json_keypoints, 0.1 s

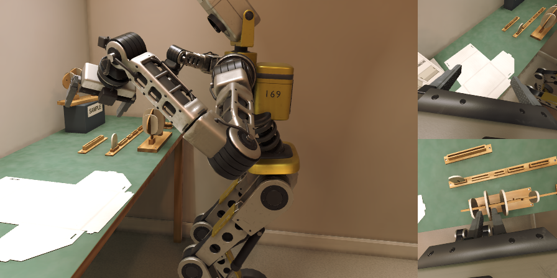R 370 -216 181, 36 1 -93, 3 -100 0, 20. L 363 369 276, 57 -50 -65, -79 -55 -27, 110. Base. Camera -3 1155 443, 11 -95 -28, -99 -13 4
{"right": {"points": [326.9, -216.9, 293.1, 369.1, -195.6, 181.0, 370.2, -235.6, 180.9]}, "left": {"points": [294.7, 428.4, 354.6, 311.7, 332.6, 258.9, 414.3, 404.5, 293.4]}, "base": [0.0, 0.0, 0.000]}

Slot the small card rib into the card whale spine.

{"right": {"points": [338.7, -214.1, 312.2, 377.4, -186.4, 199.9, 384.3, -228.8, 200.0]}, "left": {"points": [294.9, 428.3, 354.6, 311.8, 332.6, 258.9, 414.5, 404.5, 293.4]}}
